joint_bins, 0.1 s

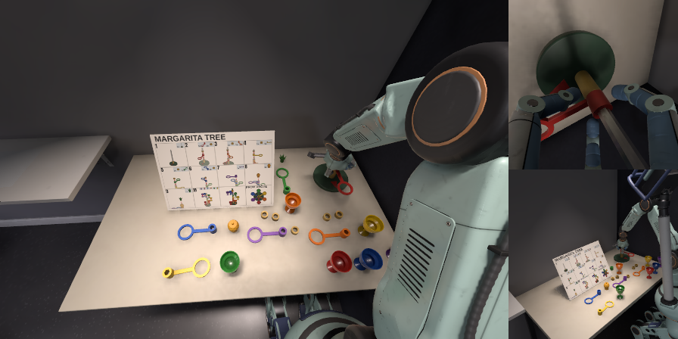R joints 9 19 112 -48 22 83, 497 -155 97, 31 -35 -88, 58 -66 47, 47, tips 0 -27 147, 29 17 147, -30 17 147. Torso joints 162. Base. Camera 56 205 666, 62 -4 -79, -6 -100 0

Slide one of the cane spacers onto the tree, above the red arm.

125 124 133 124 129 134 84 128 128 128 128 128 128 128 128 128 128 128 128 128
